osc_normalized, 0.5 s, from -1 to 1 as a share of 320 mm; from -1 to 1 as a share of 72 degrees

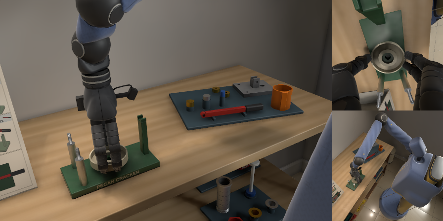R 547 315 54, 0 0 -100, -97 23 0, 83, tips 0 -54 177, 15 52 178, -15 52 178. Camera -75 464 481, 79 -40 -46, -47 -88 -4

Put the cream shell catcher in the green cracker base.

[-0.002, -0.001, -0.046, 0.000, 0.000, 0.000, 0.10, 0.000, 0.000, 0.000, 0.000, 0.000, 0.000, 0.000, 0.000, 0.000]
